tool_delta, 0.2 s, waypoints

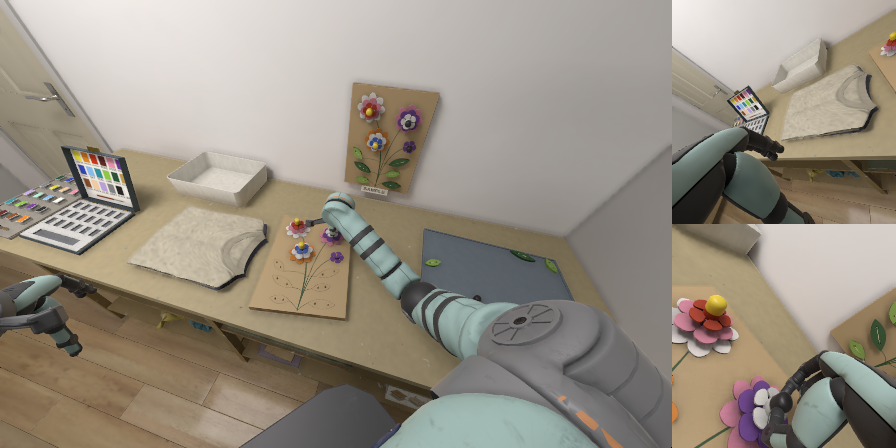R 14 552 529, 0 100 1, 2 -1 100, 8, tips 15 25 90, 15 51 92, 5 38 52. L -367 353 140, 0 100 0, 50 0 -87, 81, tips 13 10 103, 18 -89 104, 3 -90 105. Base. Head -30 40. Camera 606, 3 70 71, 100 -5 0

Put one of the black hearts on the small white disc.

R500500500500500500499t500499500m500500500 L500500500 B500500500
